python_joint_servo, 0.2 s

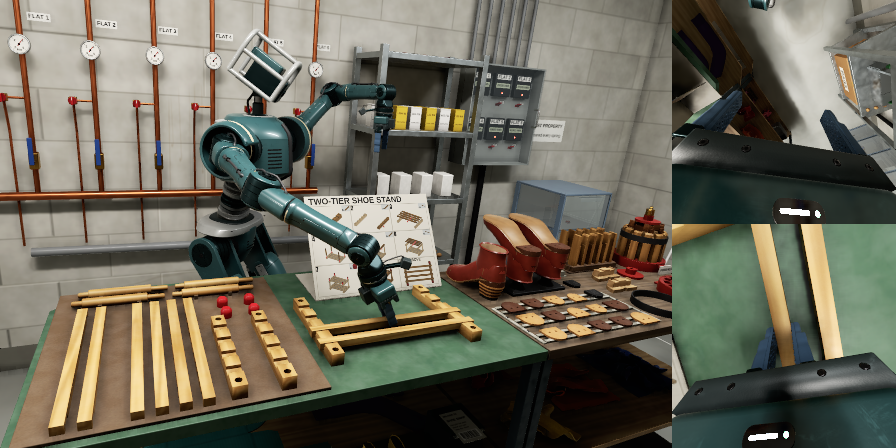R joints 78 45 -100 44 -61 54 -52, 630 -399 32, 32 29 -90, 66 -75 0, 21. L joints -18 126 34 103 126 -93 31, 390 334 363, 0 0 -100, 0 100 0, 110. Torso joints 393. Base. Camera 814 -1441 578, -30 91 -28, 94 33 7
right.servo_j([1.357, 0.779, -1.740, 0.765, -1.072, 0.936, -0.915])
right.gripper.move(0.021)
left.servo_j([-0.311, 2.199, 0.599, 1.805, 2.198, -1.617, 0.537])
left.gripper.move(0.110)
torso.move(0.393)
base.move(0.000, 0.000, 0.000)

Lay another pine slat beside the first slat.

right.gripper.move(0.034)
